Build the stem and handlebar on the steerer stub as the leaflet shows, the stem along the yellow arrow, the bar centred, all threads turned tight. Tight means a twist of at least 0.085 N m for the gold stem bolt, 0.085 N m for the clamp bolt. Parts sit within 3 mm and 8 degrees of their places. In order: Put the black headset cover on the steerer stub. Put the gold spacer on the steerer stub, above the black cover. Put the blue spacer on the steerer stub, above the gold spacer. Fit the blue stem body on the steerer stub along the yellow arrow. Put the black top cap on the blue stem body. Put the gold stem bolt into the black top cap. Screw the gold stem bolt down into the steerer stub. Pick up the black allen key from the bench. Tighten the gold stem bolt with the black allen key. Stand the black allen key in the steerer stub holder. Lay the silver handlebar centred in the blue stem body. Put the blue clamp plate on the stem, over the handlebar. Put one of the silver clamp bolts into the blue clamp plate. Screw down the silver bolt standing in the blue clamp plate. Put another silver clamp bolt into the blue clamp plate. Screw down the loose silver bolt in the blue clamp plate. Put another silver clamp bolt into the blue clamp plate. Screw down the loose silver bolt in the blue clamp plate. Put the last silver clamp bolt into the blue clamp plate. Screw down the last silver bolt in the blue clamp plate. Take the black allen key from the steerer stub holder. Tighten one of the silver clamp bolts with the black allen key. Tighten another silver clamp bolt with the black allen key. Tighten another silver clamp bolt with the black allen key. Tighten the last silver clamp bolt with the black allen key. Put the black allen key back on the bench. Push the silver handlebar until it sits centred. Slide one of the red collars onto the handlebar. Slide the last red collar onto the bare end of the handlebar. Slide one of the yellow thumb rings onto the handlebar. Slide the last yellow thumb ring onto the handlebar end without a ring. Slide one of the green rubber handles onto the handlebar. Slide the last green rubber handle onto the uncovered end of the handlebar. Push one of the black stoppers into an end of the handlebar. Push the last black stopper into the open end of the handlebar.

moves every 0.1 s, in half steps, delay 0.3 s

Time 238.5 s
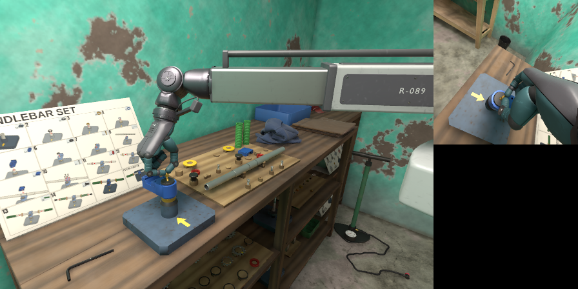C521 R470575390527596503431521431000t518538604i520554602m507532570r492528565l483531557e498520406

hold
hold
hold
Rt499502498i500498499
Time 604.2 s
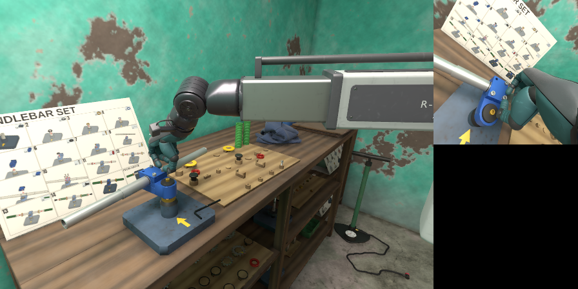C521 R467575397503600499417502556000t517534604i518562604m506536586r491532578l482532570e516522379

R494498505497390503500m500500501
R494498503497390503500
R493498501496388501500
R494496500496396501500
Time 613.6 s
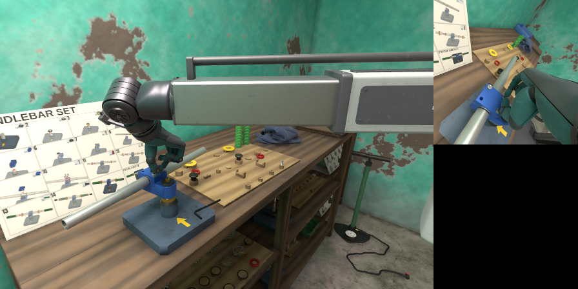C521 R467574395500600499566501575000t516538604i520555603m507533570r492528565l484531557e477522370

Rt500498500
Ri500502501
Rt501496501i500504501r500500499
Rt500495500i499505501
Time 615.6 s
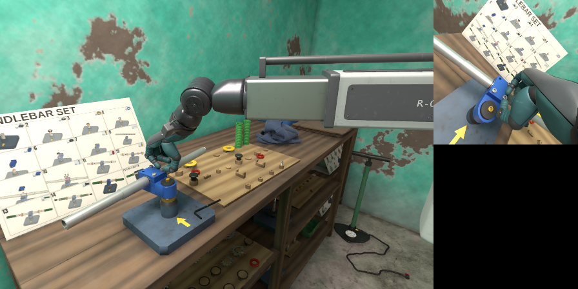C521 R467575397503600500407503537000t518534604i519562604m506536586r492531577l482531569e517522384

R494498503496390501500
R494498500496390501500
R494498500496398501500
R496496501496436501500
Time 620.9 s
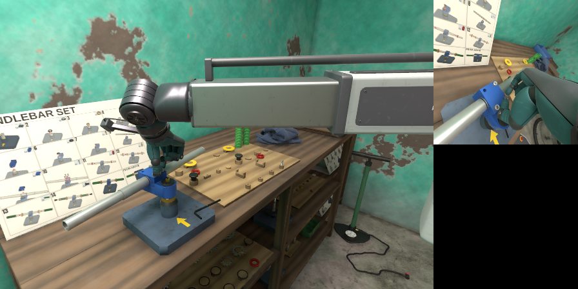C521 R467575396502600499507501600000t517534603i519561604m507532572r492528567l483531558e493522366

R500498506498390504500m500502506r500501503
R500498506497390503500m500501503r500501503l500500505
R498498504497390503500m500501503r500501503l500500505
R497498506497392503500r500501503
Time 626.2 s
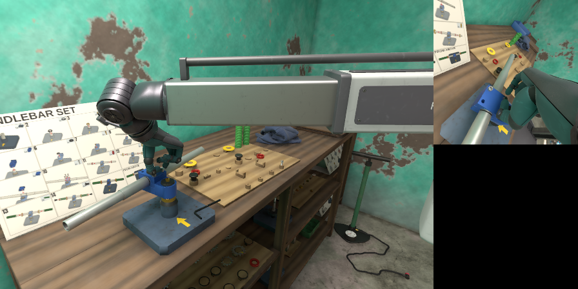C521 R467575396502600498537501593000t517533603i519561604m507532576r492529569l483531561e487522366

R501498504500390503500m500502507l500501505
R500500506500390503500m500502507r500501503l500501505
R498498507499390501500m500501505r500501503l499501504
R498498507497390503500m500501503r500501503l500501502
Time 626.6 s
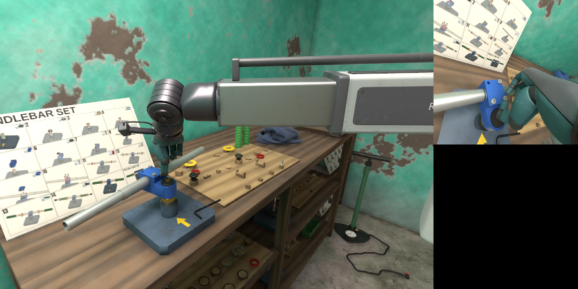C521 R467575396502600499455502589000t517533604i519561604m507534579r492529571l483531563e509522371

R496498507497390503500m499501503r500501503l500501502
R496498507498390504500l500501502
R494498505497390503500r500501502
R494498503496390501500m500501501l500500503
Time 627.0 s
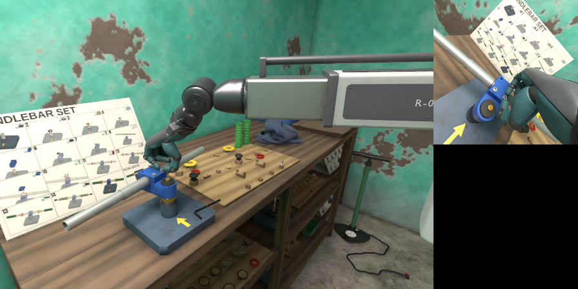C521 R467575397503600500404503527000t517534604i519561604m507535585r492530575l482532567e517522388

R494498500496390501500
R496498501496398501500
R497498503496436501500
R498498504497476500500
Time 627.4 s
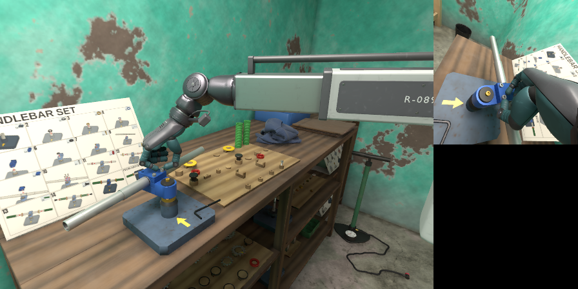C521 R465575397501600501415501447000t517534604i519562604m506536587r492531578l482533570e507522407

hold
hold
R504498499
R504498496t500502500i500498500
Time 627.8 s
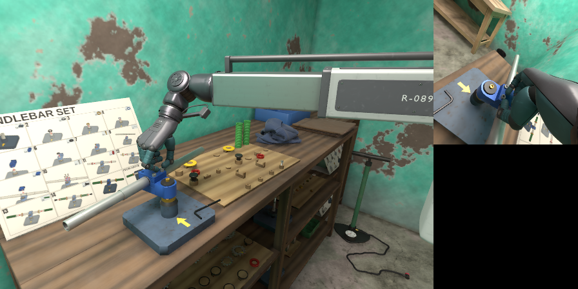C521 R465575397500600499442500418000t517534604i519562604m506536587r492531578l482532570e501523412

Rt500505500i500495499
R501500501
Rt501502500i501495499
Rt501498500i501495499
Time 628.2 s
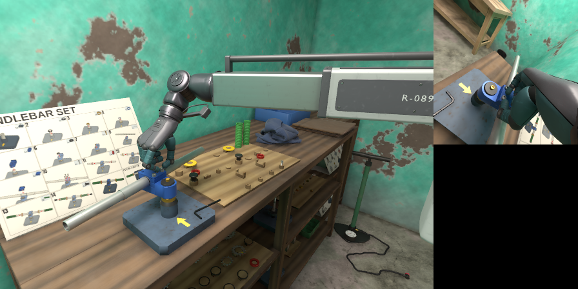C521 R465575396500600499442500418000t517535604i519561604m506536587r492531578l482532570e501522411

Rt500499499i500499499
Rt500502498i500499498m500499498r500500498l501500499
Rt500504498i500499499m500498496r500499496l501499496
R501498501500508500500t501505498i501497498m500498496
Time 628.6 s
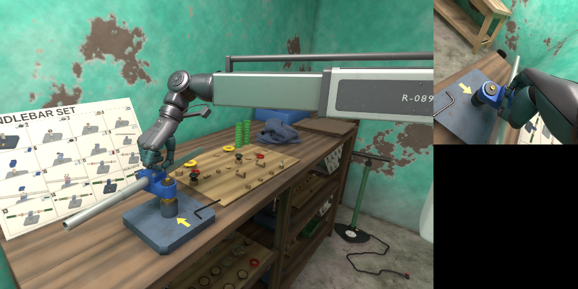C521 R465575396500600499442499418000t518536604i520555603m506536587r492531578l482532570e501522411

R501500501500546500500m500498496r500499496l501499496
R503500503499588499500m500498496r500499496l501499496
R504500502500608500500t500504498i500496498m501498496r500499496
R503500500503610500500m501499496r500499496l501500496
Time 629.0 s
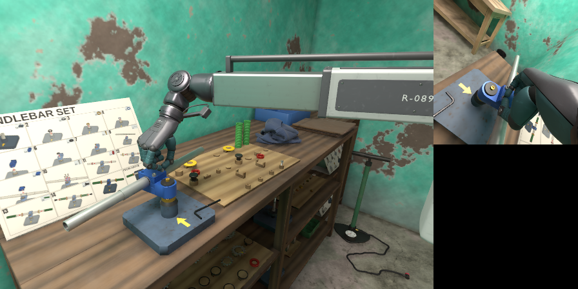C521 R465575396500600499440500420000t518537604i520555602m506535584r492530575l482532567e502522411

R504502499501610501500m500499496r500499496l501500496
R503502500501610501500m500499496r500499496l501500496
R501502499503610500500m500499496r500499496l501500497
R500502497503610500500m500499496r500499496l500500497
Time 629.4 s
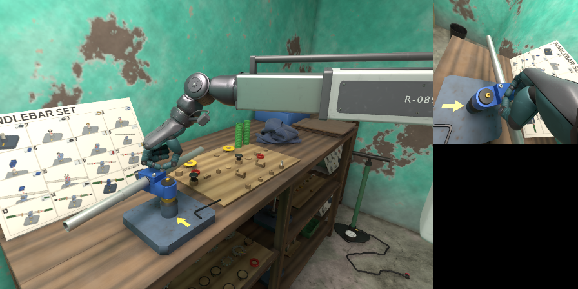C521 R466575397502600499402502481000t517538604i519555602m507533579r492529571l483531563e515522397

R500502497503610500500
R500502497503610500500m500500497r500500497
R499502499503610500500
R499502499501610499500
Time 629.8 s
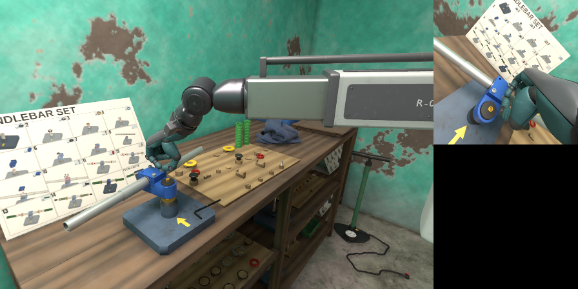C521 R467575396502600498427503568000t517538604i519555603m507532574r492528566l483531557e512522374

R497502500501612499500t502503498m500501498r499501498
R497502500501612499500
R497502500500610497500
R496502501500602497500i501497498
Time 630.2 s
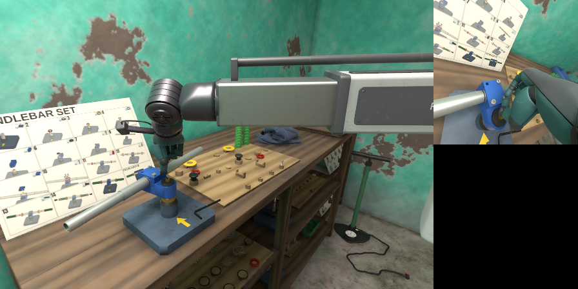C521 R467575396500600498501502600000t517538604i519555603m507532572r492528565l483531557e492522366

R497500503500564497500t500501499i500499499r500500499
Rt499500500i500501500m500500501r500499500
R500500503499504499500t500499500r500499500
Rt500498500r501500500
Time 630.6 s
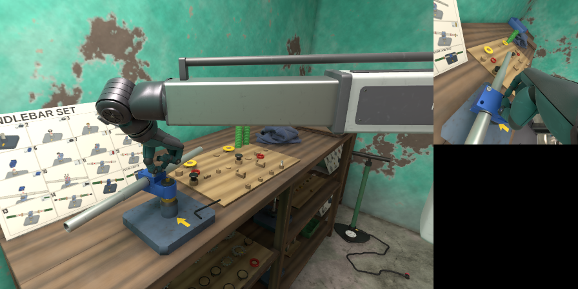C521 R467575395500600499566500575000t517538604i519555603m507533570r492529564l483531556e476522369

Rt500498500i500501500r500501500
Rt500496501i499504501m500500501l500500501
Ri499505501m500500505r499501504l500500505
Rt500498500m500502506r499501506
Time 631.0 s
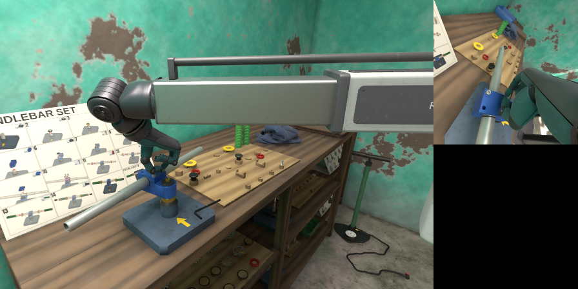C521 R467575395501600499573500568000t517537603i519556603m507533571r493528565l483531557e473522371

Rm500502506l500499506
R500500503500492500500m499502505l500500505
R501502504500454500500r500501503
R503502503500414500500m500501503r500501503
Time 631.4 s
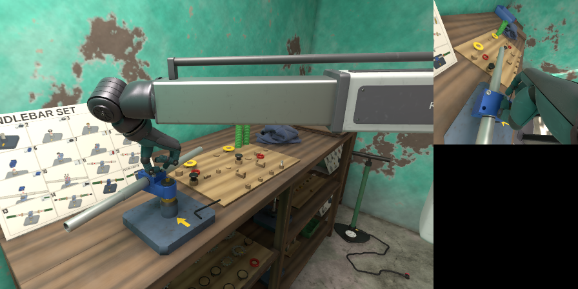C521 R467575395501600499573500568000t517534604i519561604m507533576r492529570l483531561e473522371

R506500503500394500500t500500501m500500502l500501502
R504500504500390500500m500500502r500500501l500501502
R503500506500388503500t500499501m500500502l500501502
R501500507500388503500m500501503r500500502l500501502
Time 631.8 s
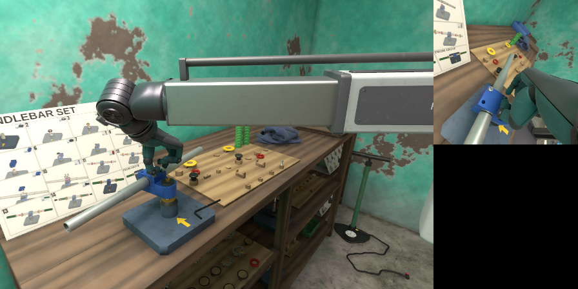C521 R467575395502600499537501593000t517535603i518561604m507535580r492530574l482530565e487522366

R501500504500390503500m500501503r500501502l500501502
R500498506497390503500i500500501m500501503r500501502l500501502
R498498507497390503500m500501503r500501502l500501502
R497498508498390504500l500500503
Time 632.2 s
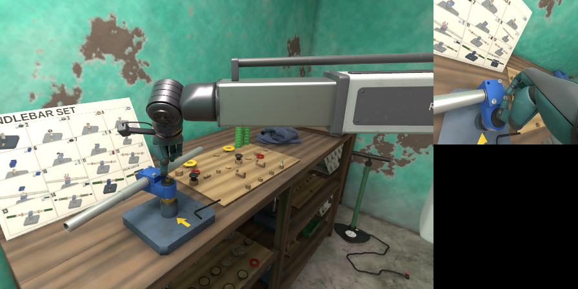C521 R467575396503600499455502589000t517534604i518561604m507535583r492530576l482532567e509522371

R497498506498390504500
R497498506497392503500
R494498505497390503500
R493498504496390501500
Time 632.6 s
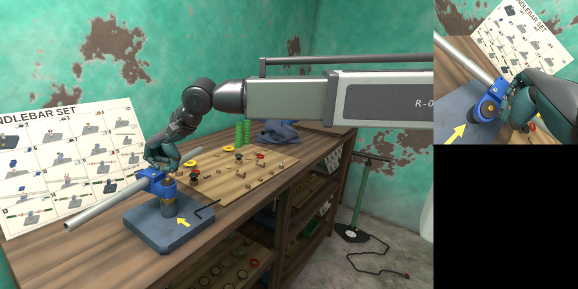C521 R466575397503600500404503527000t517534604i519561605m507536586r492531578l482532569e517522388

R494498503496390501500
R496498501496396501500
R497498500496436501500
R499498501497478500500
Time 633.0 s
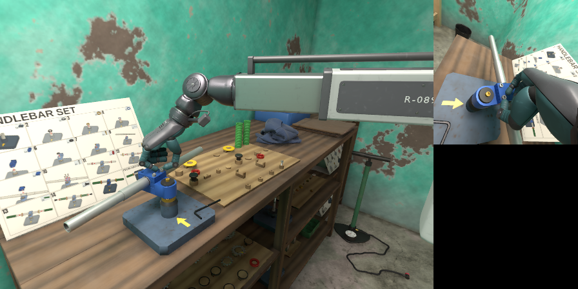C521 R465575397502600501410502456000t517534604i519561605m507536586r492532578l482532570e511522402

hold
hold
R504498502499500499500
R507498502t500502500i500498499
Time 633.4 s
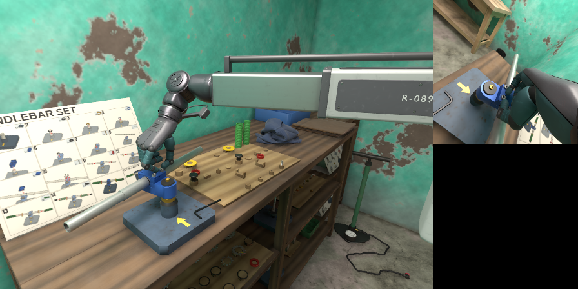C521 R464575396500600500442500419000t517534604i519561605m507536586r492532578l482532570e500523411

Rt500505500i501495499
hold
Rt500504500i501495499
Ri500495499
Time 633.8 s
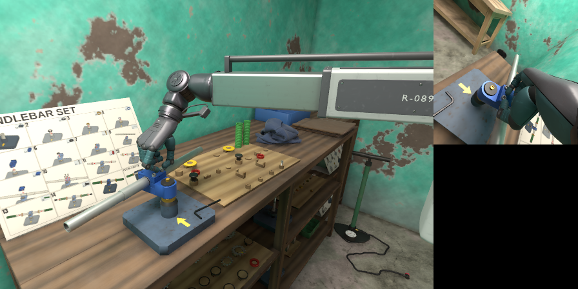C521 R465575396501600499442500419000t517534604i518561605m507536586r492532578l482532570e501522411

Rt500499499i500498499
R501500501t501501497i501497497m500499497r500499496l501500497
Ri501498498m500498496l502499496
R501500501500506500500t501504498i501496497m500498496r500499496
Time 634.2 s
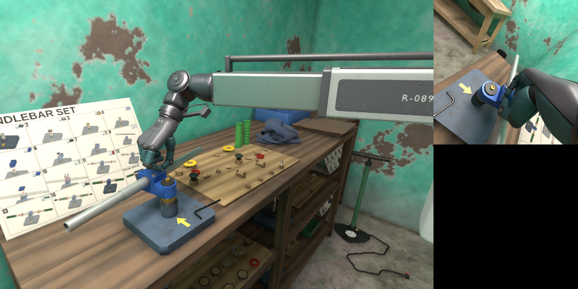C521 R465574396501600499442500419000t517538604i519555603m507536586r492532578l482532570e501522411

R503500503500540500500m500498496r500499496l502499496
R503500503500578500500t500504498m500498496r500499496l501499496
R506500503500596500500m500499496r500499496
R504500502500600500500i500495498m500499496r500499496l501499496
R504500502500600500500m500499496r500499496l501500497
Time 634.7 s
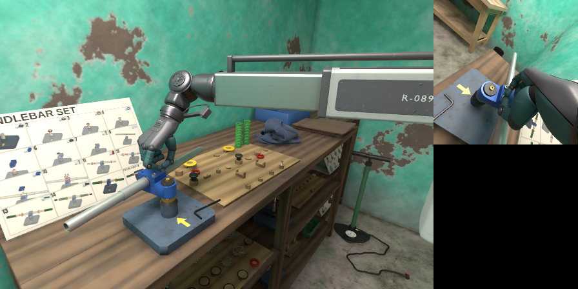C521 R465575396501600499426500433000t518538603i520555603m507534581r492530574l483531565e508522407

R504500502503600500500m500499496r500499496l501500497
R503500500503600500500i501495497m500499496r500499496
R501502499503600500500
R501502499503600500500m500500497r500500496l500501499
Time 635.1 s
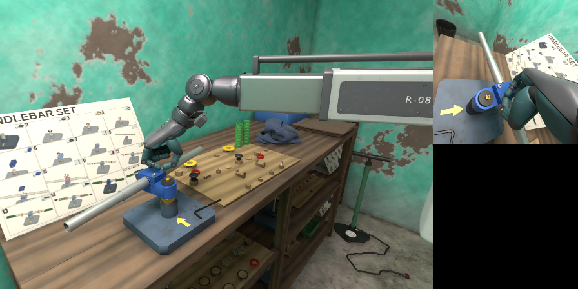C521 R466575397502600498400502502000t518538604i519555603m507532576r492529569l484530560e517522391

R500502500503600500500
R500502500501600499500
R500500500501600499500m500500498r500500497l500501499
R497500500501600499500
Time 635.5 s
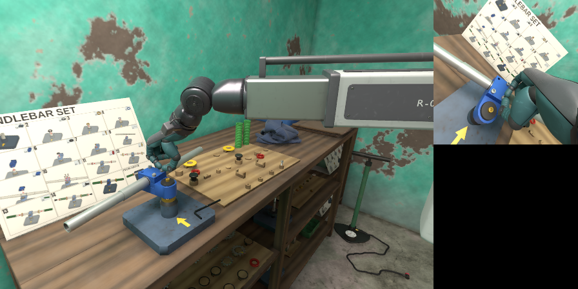C521 R467575396502600498429503570000t517538604i519555603m507532572r492528566l483530558e512522374

R497500500503594497500
R497500503503558497500
R497500503501520499500
hold
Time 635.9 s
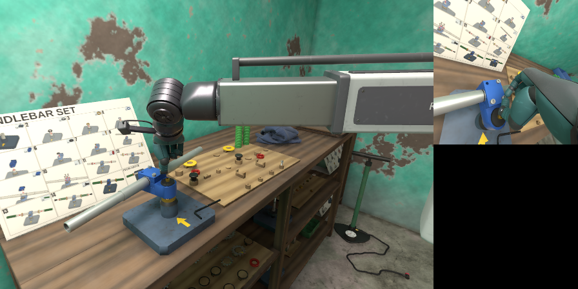C521 R467575396501600498496502600000t517538604i519555603m507532570r492528564l483531556e494522366

hold
Ri501496498
Rt500501499i500499499
Rt500499500i500501500r500500501
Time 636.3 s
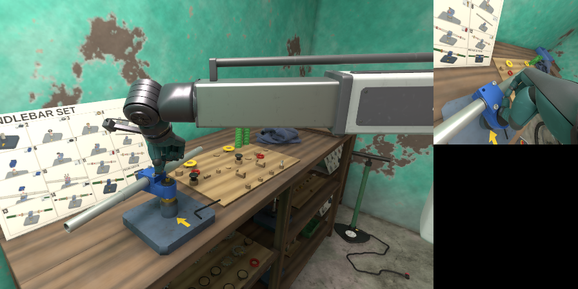C521 R467575396501600499513501599000t517538604i520555603m507532570r492528564l483531556e492522366

Rr500500501
Rt500498500i500501500r500500499
R501500504i499502500r500500499
Rt500496501i499504501m500500501r499500500
Rt501496501i499506502m500502505r500500503l500500502
Rt501497500i499504501m500502506l500499506
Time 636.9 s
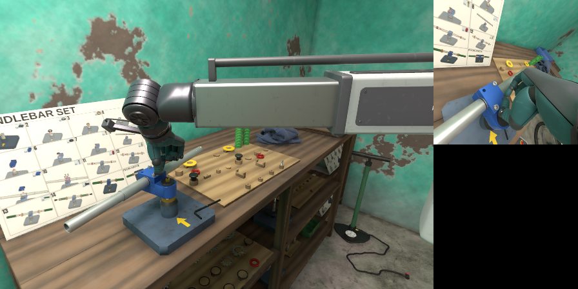C521 R467575396501600499513501599000t516536604i519556603m507532570r493528564l483531556e492522366

Rt501500499m500501504r500502509l500500505
R500500503500494500500m499502509l500501507
R501500504497458500500t500501500m499501507r499501504l500500504
R501500504497420500500m500502506r499501505l499501507
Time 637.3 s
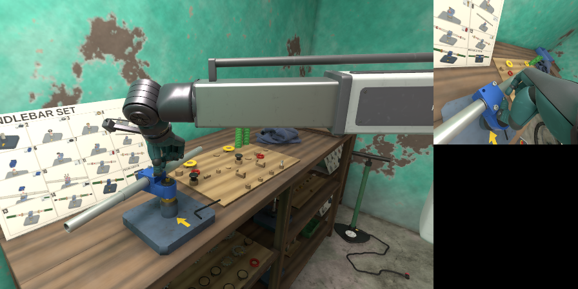C521 R467575396501600499513501599000t517533604i518561605m507534575r492529569l483531561e492522366

R504498504499404501500m500501503l499501506
R501498504500400503500m500501503l500501506
R500500506500400503500m500501503r500501502l500501502
R500500506497400503500m500501503l500500502
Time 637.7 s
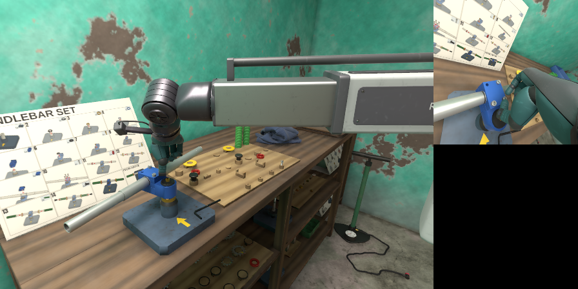C521 R467575396503600498464503593000t517534604i518561605m507535583r491530576l482532568e504522369

R500498506497400503500
R497498506497400503500
R496498507497400503500
R494498505497400503500
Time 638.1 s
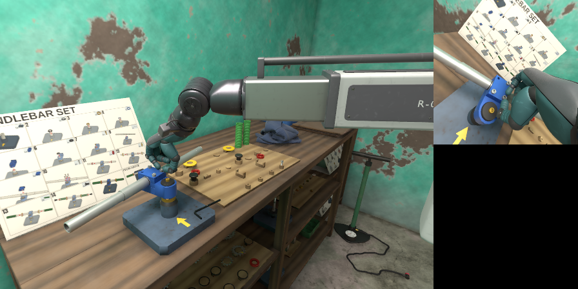C521 R467575397503600499414503551000t517534604i518561605m507536586r491531578l482532570e515522378

R496498504497400503500
R496498501496400501500
R494498500496400501500
R494498500496406501500
